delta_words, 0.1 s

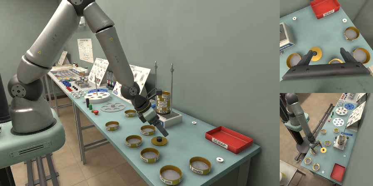R 81 383 726, 56 82 11, 19 0 -98, 94. Base. Camera 500, -1 29 96, 100 3 0

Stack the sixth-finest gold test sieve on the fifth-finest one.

R down 17 near 54 cw 3 open 3
